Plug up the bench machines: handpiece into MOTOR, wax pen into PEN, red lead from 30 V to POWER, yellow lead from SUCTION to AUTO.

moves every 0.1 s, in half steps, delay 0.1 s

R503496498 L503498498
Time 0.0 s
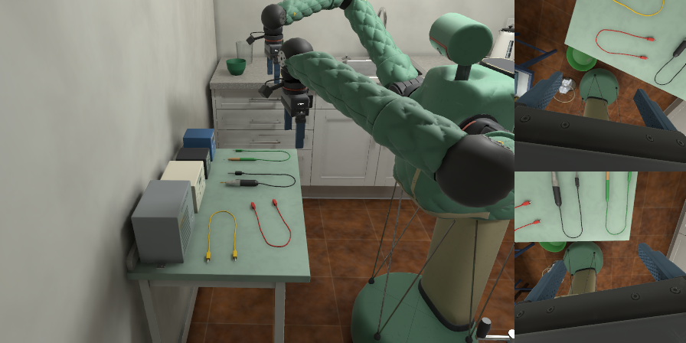C530 R513613617500600500482500598110e599551710 L523617493500600500482500598110e590582388

L500500507
L492504521500500500492
L481514546
L470526574501500502488e437498554
L463536590500502504500e426498568
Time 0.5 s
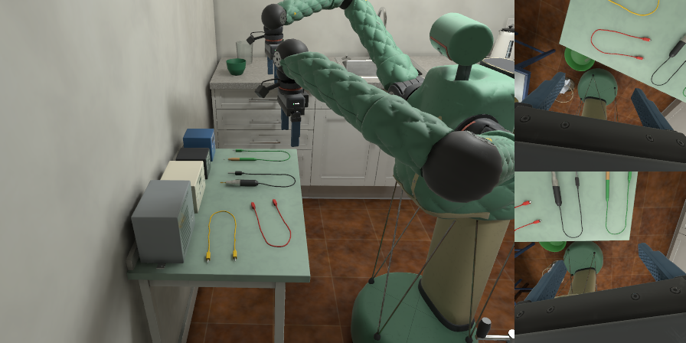C530 R513613617500600500482500598110e599551711 L520619500500600500482500598092e585582391

L459542599500504507485e422502575
L459546599498504508500e421508578
L462550595499504510486e425512578
L462552595500506512500e429514580
L462554595500506512487e432518581
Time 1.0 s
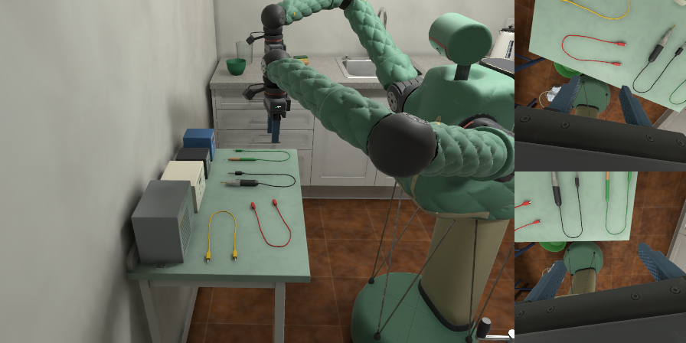C530 R513613617500600500482500598110e599551710 L508632525494600499485501599061e567581409

L463556593498506513500e436520583
L462558591499506514489e439526581
L464562592499508514500e442530582
L463562590500508516494e446528584
L464564587500508516500e450530584
